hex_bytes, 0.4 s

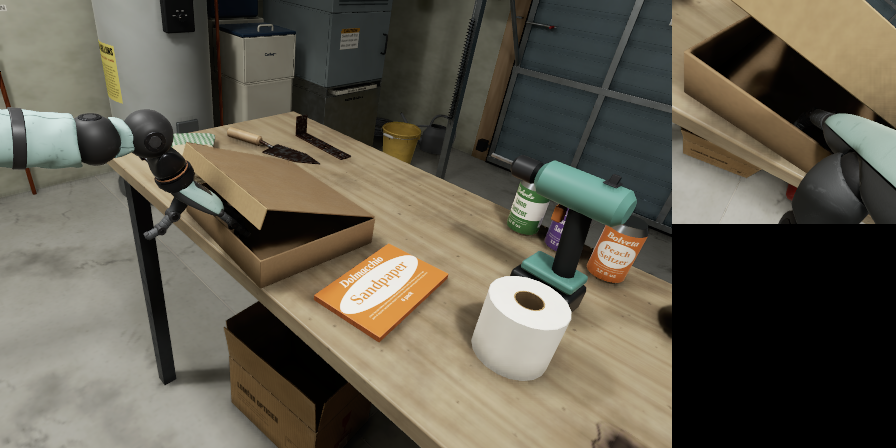R -232 510 726, -19 97 -14, 78 24 57, 96, tips 15 -38 107, 29 132 105, 5 133 105, -19 133 102, -45 125 82. Base. Camera 536, 5 53 85, 100 -9 0

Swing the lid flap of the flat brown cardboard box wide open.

7FD812813800800800000800800800800800800800800800800800800800800800800800800
